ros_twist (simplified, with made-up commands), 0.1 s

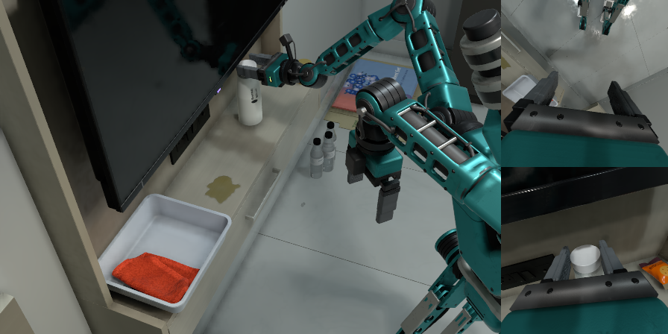R 315 -764 996, 57 -80 -15, -81 -58 0, 54. L 341 -63 1157, 0 0 -100, 0 100 0, 94. Camera 766 567 1946, -23 -69 -69, -93 36 -5

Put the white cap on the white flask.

right_twist: {linear: {x: 0.000, y: 0.000, z: 0.000}, angular: {x: 0.00, y: 0.00, z: 0.00}}
right_gripper: {position: 0.080}
left_twist: {linear: {x: 0.000, y: 0.000, z: 0.000}, angular: {x: 0.00, y: 0.00, z: 0.00}}
left_gripper: {position: 0.094}
